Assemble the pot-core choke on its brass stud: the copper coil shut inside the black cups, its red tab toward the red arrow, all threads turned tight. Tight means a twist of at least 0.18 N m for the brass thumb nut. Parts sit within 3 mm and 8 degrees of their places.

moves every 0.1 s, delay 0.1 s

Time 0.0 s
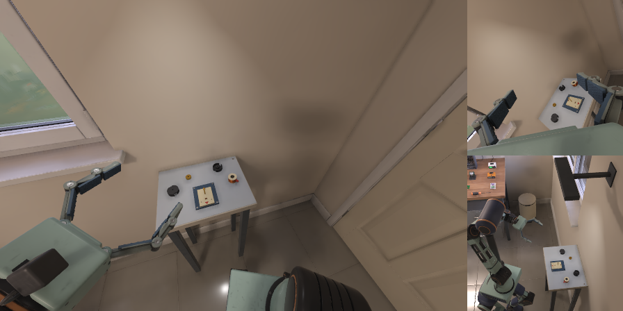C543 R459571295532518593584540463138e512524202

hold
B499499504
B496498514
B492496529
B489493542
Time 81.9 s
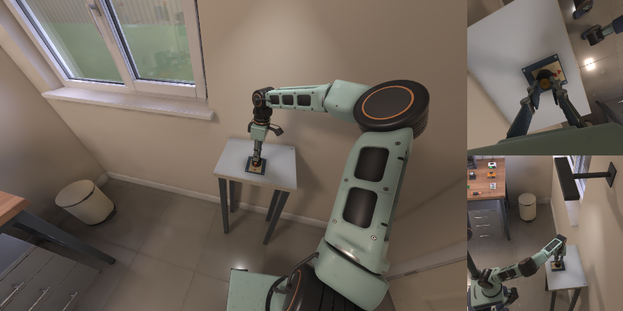C543 R530632385501600500462500407025e573539312

hold
hold
hold
hold
R500488500501500500533
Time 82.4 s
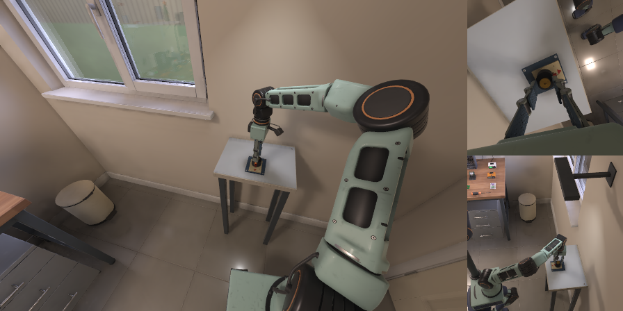C543 R530632385501600500462500408037e573539312

R500476500503500500500
R500472501508499501500
R500476501513499501500e502474470
R501479501517499501500
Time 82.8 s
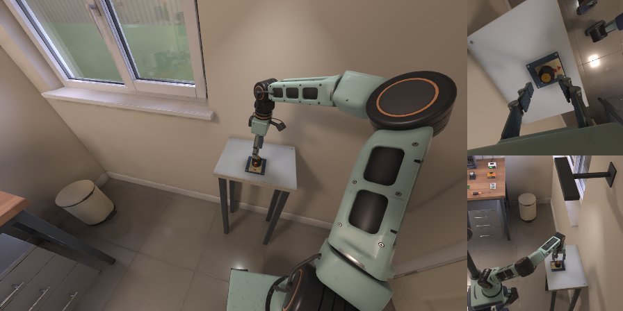C543 R530623386500600509462508408069e573535307

R500480501518499501500
R500482501518500501500
R500482501518500501500
R500482501517500502500
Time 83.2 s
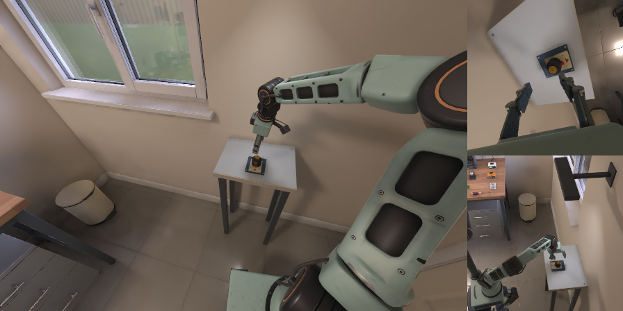C543 R530614386498594535462532413070e573523291

R500482501517501502500
R500485501514501501500
R499490500509500501500
R500495501505500501500
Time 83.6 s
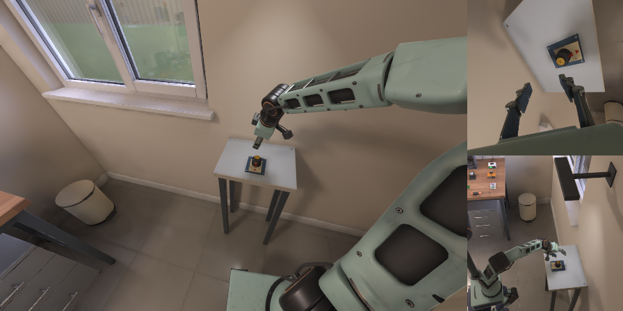C543 R530607387497583555461550423070e567514276

hold
hold
hold
hold
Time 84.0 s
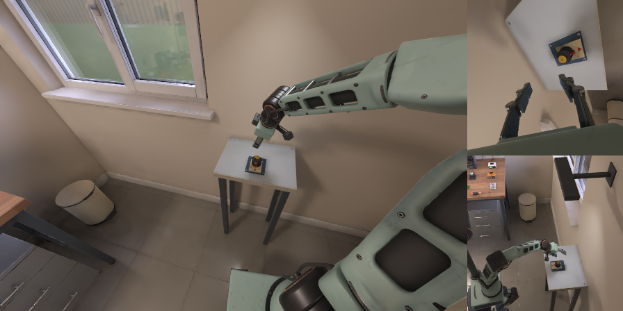C543 R530607387496582558460552424070e565513273

hold
hold
hold
hold
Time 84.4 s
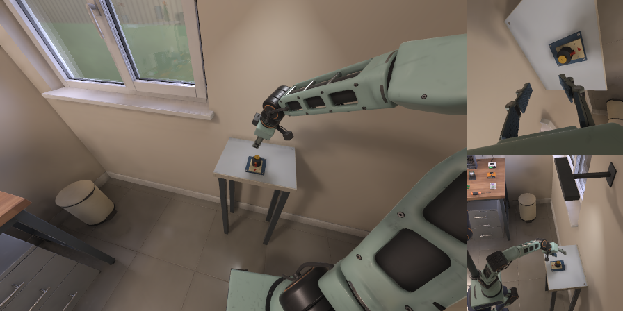C543 R530607387496582558461552424070e565513273

hold
hold
hold
hold
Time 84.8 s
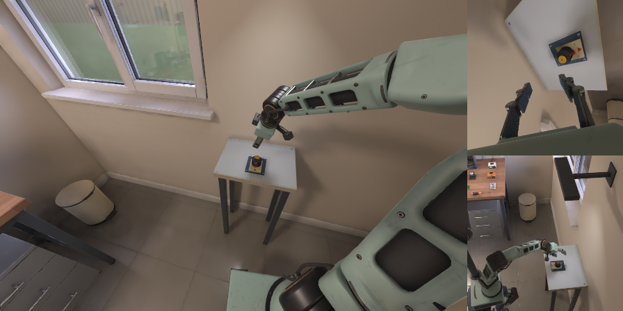C543 R530607387496582558461552424070e565513273

done
